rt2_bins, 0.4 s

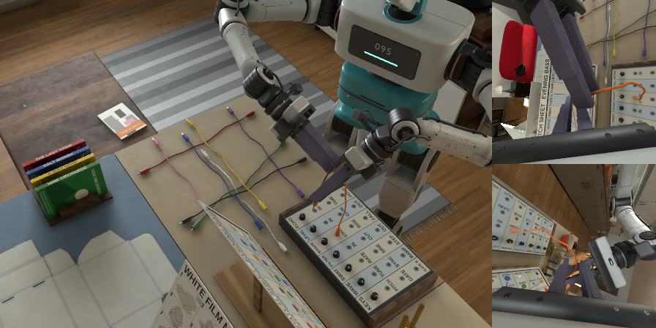R 521 85 367, 5 89 -45, 2 45 89, 26. L 585 92 317, 50 -42 -76, -83 5 -56, 11. Base. Camera 1320 452 1325, -53 -41 -75, -62 79 0

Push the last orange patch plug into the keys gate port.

0 127 119 135 128 128 128 203 127 129 128 128 129 129 255 128 128 128
